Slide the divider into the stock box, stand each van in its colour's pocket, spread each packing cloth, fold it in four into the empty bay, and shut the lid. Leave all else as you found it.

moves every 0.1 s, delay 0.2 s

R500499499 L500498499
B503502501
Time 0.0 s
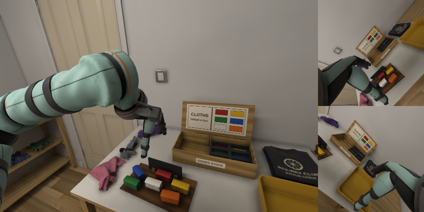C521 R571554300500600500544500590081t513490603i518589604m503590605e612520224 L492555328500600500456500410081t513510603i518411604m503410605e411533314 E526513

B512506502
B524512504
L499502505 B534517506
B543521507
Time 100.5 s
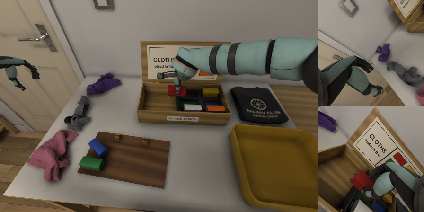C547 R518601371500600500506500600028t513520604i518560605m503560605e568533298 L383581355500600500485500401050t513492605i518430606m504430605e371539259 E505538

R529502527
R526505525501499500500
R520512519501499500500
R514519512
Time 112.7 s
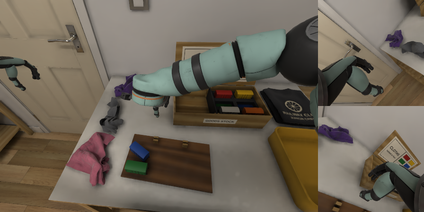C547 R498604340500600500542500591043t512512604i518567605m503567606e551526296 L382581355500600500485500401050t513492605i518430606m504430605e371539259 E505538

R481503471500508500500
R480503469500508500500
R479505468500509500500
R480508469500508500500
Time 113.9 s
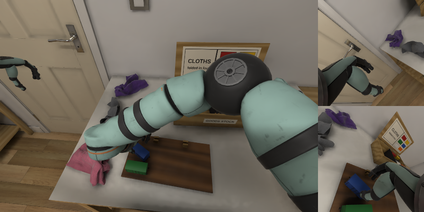C547 R479623314500600500563500578043t512512604i518567605m503567606e527539293 L383582355500600500485500401050t513492605i518430606m504430605e371539259 E505538

R501511499
R501508499e500513501
R501505499e502513502
R501502499e503510502
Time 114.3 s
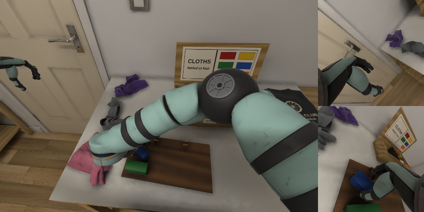C547 R479629314500600500563500578043t512512604i518567605m503567606e527545293 L383582355500600500485500401050t513492605i518430606m504430605e371539259 E505538

R501500499
hold
hold
Rt500505500i500495500m501494500
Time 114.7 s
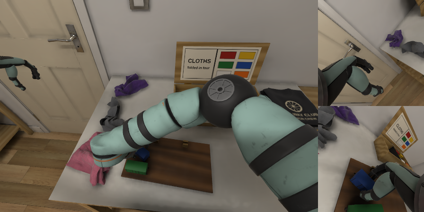C547 R479630314499600500563500578043t512512604i518567605m503567606e528546294 L383581355500600500485500401050t513492605i518430606m504430605e371539259 E505538

hold
Rt500505500i500495500
Rt500504500i500495500m500494500
Rt500504500i500495500m500494500
Ri500495500m500494500
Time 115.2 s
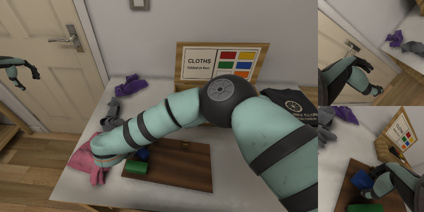C547 R479630314499600500563500578033t512516604i518562605m504562606e528546294 L383581355500600500485500401050t513492605i518430606m504430605e371539259 E505538

Rt500499500i500495500m500500499
Rt500504500i500499500m500498499
Rt501509498i499497499m500497498
Rt501513498i499496499m500496499
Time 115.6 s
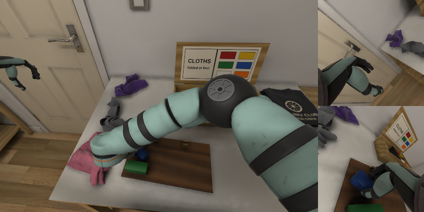C547 R479630314499600500563500578030t512516605i518558606m504558605e528546294 L383581355500600500485500401050t513492605i518430606m504430605e371539259 E505538

Ri499495499
Ri500493499m500494499
hold
Ri500493498
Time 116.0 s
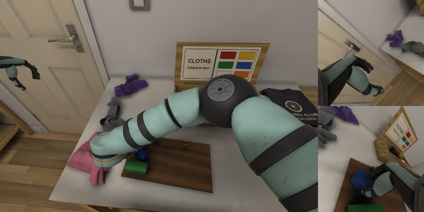C547 R479630314499600500563500578028t513518605i517559606m504558606e528546294 L383581355500600500485500401050t513492605i518430606m504430605e371539259 E505538

hold
hold
R501494499
R501488499
R501480499
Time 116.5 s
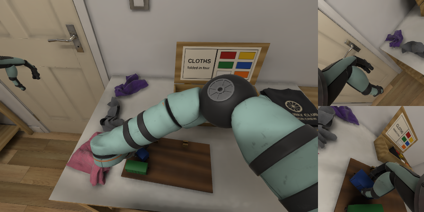C547 R479629314499600500563500578027t513518605i518558605m504558606e528546294 L383582355500600500485500401050t513492605i518430606m504430605e371539259 E505538

R501473499
R501466499
R503461500
R511461503500498500500
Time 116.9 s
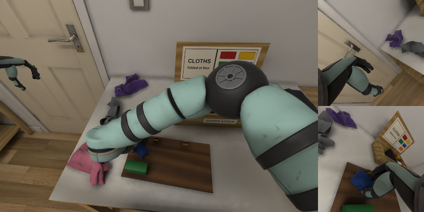C547 R479618314499600500563500578027t513518605i518558605m504558606e529537294 L383581355500600500485500401050t513492605i518430606m504430605e371539259 E505538

R519464507500497499500
R528473512500496499500
R536483515500495500500e538489506
R540491516500494500500t500512497m500495498
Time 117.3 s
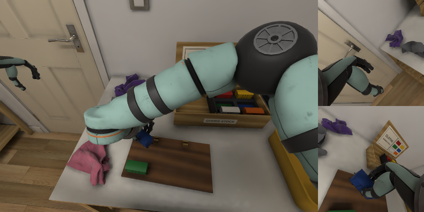C547 R487604318500600500560500580027t513518605i518558605m504558606e539525294 L383582355500600500485500401050t513492605i518430606m504430605e371539259 E505538

R540496517500494500500 L501498499
R540498517500494500500
R540499517500494499500
R540499517500494499500
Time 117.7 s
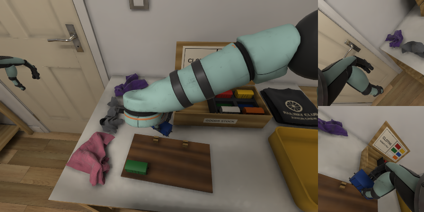C547 R504601326499600500552500586027t513518604i518558605m503558605e558522295 L383581355500600500485500401050t513492605i518430606m504430605e371539259 E505538

R540499517500494500500
R540498517500494500500
R540498517500494500500
R540499517500494500500
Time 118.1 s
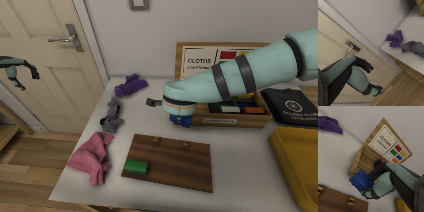C547 R522601334500600500543500590027t513518604i518558605m503558605e575521293 L382581355500600500485500401050t513492605i518430606m504430605e371539259 E505538

R540498517500494500500
R540498517501494500500
R540499517501494500500
R540498517500494500500
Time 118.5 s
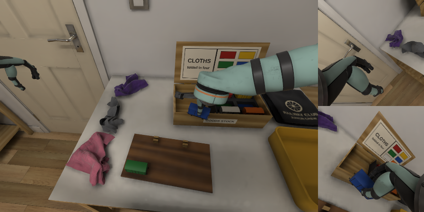C547 R537601341500600499535501594027t513518604i518558605m503558605e587522289 L382581355500600500485500401050t513492605i518430606m504430605e371539259 E505538

R540498517500494500500
R540498517501494500500
R540498517501494500500
R540499517500494500500
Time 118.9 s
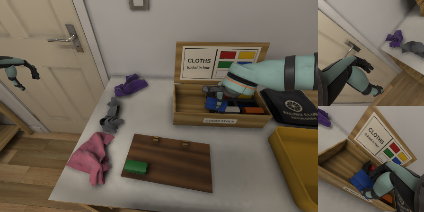C547 R555601349500600500526500597027t513518604i518558605m503558605e599524283 L382581355500600500485500401050t513492605i518430606m504430605e371539259 E505538

R540499517500494500500
R540498517501494500500
R540498516501494500500
R540498517501494500500
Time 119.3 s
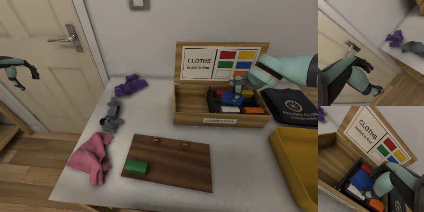C547 R572601358500600499516501599027t512518604i518558605m503558605e607528278 L382581355500600500485500401050t513492605i518430606m504430605e370539259 E505538

R539499517500494500500t499511498
R538501516500494500500
R534504514501495500500
R527512511501496499500
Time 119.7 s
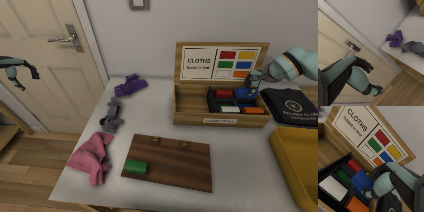C547 R590602366500600499507501600027t512518604i518558605m503558605e610532276 L382581355500600500485500401050t513492605i518430606m504430605e370539259 E505538

R518519507501497499500
R509521503
R503520500
R500516499
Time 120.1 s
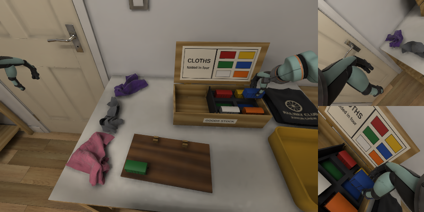C547 R600609370500600500502500600027t511518604i518558605m503558605e610540278 L382581355500600500485500401050t513492605i518430606m504430605e370539259 E505538

R499512498500500500500
R500508498t501512497i500495499
R500504498
hold
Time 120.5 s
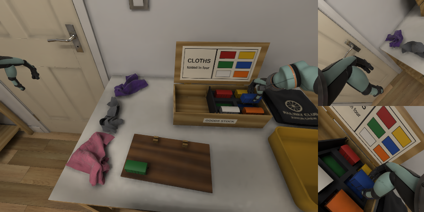C547 R601616371500600500502500600027t511518604i518558605m503558605e610545279 L382581355500600500485500401050t513492605i518430606m504430605e370539259 E505538

hold
R500498499
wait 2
R500500498501500500500
R500502498502500501500
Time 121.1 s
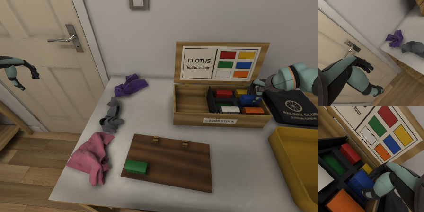C547 R601617371500600500502500600027t512518604i518558605m503558605e610545279 L382581355500600500485500401050t513492605i518430606m504430605e370539259 E505538

R500503499502500501500
R500504499502500500500
R500504498502500500500
R500504498t502511498
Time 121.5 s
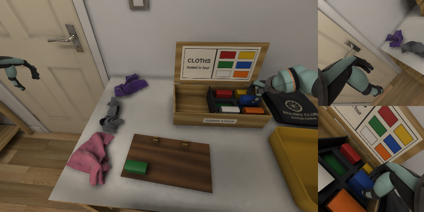C547 R601618371499600502501498600027t512518604i518558605m503558605e610546279 L382581355500600500485500401050t513492605i518430606m504430605e370539259 E505538

R500504498501500500500
R499504498
R500503498501500500500
R500502498
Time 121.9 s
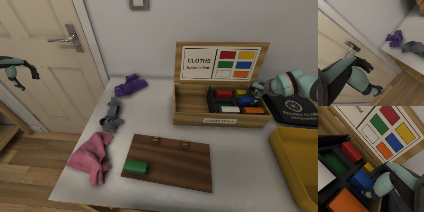C547 R601621371499600504501496600027t512518604i518558605m503558605e610547279 L382581355500600500485500401050t513492605i518430606m504430605e370539259 E505538

R500501498
R500500499
R500499499
hold
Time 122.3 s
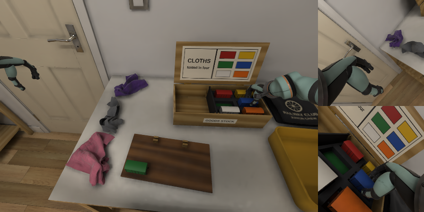C547 R600622371499600505501495600027t513518604i518558605m503558605e610548279 L382581355500600500485500401050t513492605i518430606m504430605e370539259 E505538

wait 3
R499498498
hold
hold
Rt500509499i500496499m500496499
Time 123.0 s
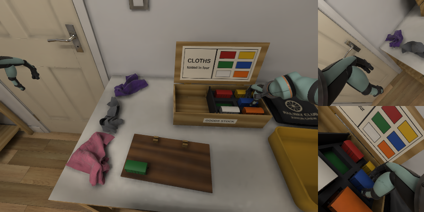C547 R600622371499600505501495600027t513518604i518558605m503558605e610548279 L382581355500600500485500401050t513492605i518430606m504430605e370539259 E505538

Rt500503500i500499500m500499500
Rt500499500i500501500m500501500
Rt500499500i500501500m500501500
Rt500498500i500502500m500502500
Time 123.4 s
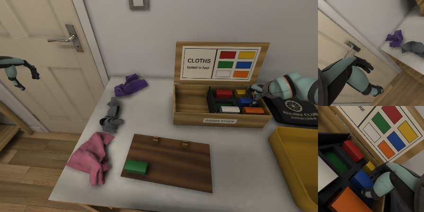C547 R600622371499600505501495600028t513517604i518558605m503558606e610548279 L382581355500600500485500401050t513492605i518430606m504430605e370539259 E505538

Rt500498500i500503500m500503500
Rt500496500i500505500m500506500
Rt500497500
Rt500499500i500503500
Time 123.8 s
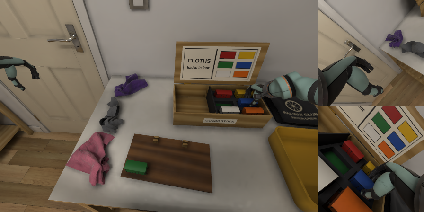C547 R600622371499600505501495600034t512515605i518561605m503561606e610548279 L382581355500600500485500401050t513492605i518430606m504430605e370539259 E505538

hold
hold
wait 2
R500497498
hold
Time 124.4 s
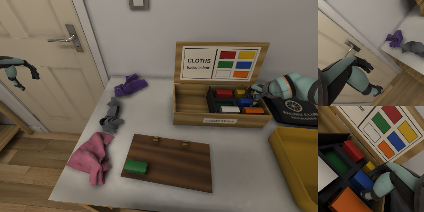C547 R600622371499600505501495600039t512513604i518565605m503565606e610548279 L382581355500600500485500401050t513492605i518430606m504430605e370539259 E505538

hold
hold
R500492499
R500485499
R500481498
